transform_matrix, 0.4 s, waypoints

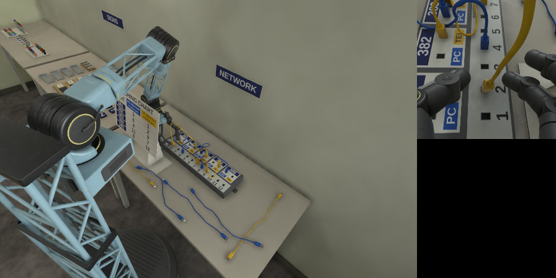R 594 -10 92, -31 -73 -61, -92 38 2, 39, tips 0 -33 176, 30 55 178, 0 30 178, -30 75 181. Base. Camera -250 -558 1050, 68 26 -69, 41 -91 6
matrix: -0.222 -0.924 -0.310 0.594 -0.572 0.381 -0.726 -0.010 0.789 0.016 -0.614 0.092; gripper: 0.039; thumb: 0.000 -0.033 0.176; index: 0.030 0.055 0.178; middle: 0.000 0.030 0.178; ring: -0.030 0.075 0.181
base: 0.000 0.000 0.000

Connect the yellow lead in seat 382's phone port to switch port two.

matrix: -0.223 -0.924 -0.310 0.594 -0.572 0.381 -0.726 -0.010 0.789 0.015 -0.614 0.093; gripper: 0.009; thumb: 0.000 -0.011 0.171; middle: 0.000 0.015 0.174; ring: -0.030 0.068 0.181
